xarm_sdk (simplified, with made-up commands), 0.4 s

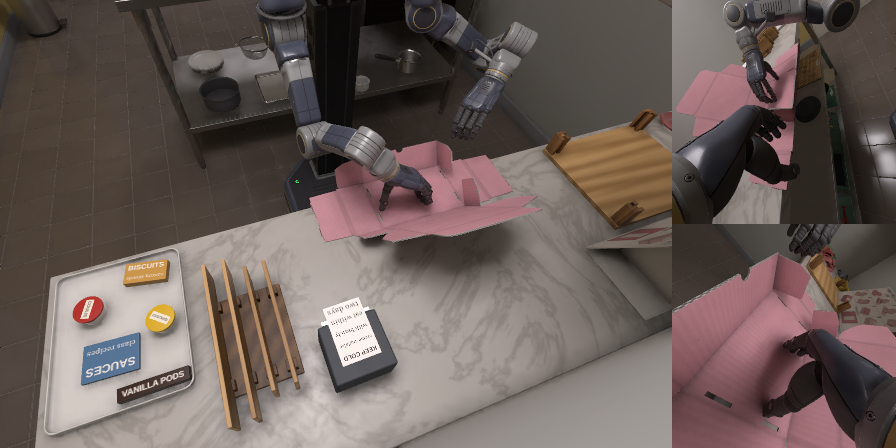R 563 -40 835, 19 2 -98, -1 100 2, 96, tips 14 -9 123, 21 101 126, 4 102 126, -12 102 122, -28 102 104. L 423 207 899, 13 -4 -99, -43 90 -9, 57, tips 15 -13 125, 21 -91 126, 4 -80 125, -13 -81 122, -28 -83 109. Base. Camera 1029 -406 1567, -52 20 -83, 33 94 3
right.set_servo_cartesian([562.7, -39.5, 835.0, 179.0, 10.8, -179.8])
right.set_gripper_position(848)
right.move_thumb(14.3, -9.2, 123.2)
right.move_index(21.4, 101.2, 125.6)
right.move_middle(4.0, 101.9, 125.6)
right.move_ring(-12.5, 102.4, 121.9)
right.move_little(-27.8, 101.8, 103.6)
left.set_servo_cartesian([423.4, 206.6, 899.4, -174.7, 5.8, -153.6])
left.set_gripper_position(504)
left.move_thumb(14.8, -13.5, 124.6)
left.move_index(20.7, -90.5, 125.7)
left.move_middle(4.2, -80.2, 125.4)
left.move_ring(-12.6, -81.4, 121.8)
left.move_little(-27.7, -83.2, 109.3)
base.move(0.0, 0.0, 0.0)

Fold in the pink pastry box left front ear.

right.set_servo_cartesian([562.4, -40.9, 819.4, 180.0, 9.9, -179.8])
right.set_gripper_position(720)
right.move_thumb(18.0, -4.8, 124.1)
right.move_index(23.3, 109.1, 122.4)
right.move_middle(4.0, 100.0, 126.6)
right.move_ring(-12.5, 102.6, 121.8)
right.move_little(-27.9, 101.3, 104.2)
left.set_servo_cartesian([408.8, 239.5, 826.2, -167.5, 26.3, -167.8])
left.set_gripper_position(439)
left.move_thumb(15.0, -12.5, 124.6)
left.move_index(20.7, -84.1, 124.8)
left.move_middle(3.2, -80.3, 125.4)
left.move_ring(-12.6, -81.1, 121.8)
base.move(0.1, 0.1, 0.0)
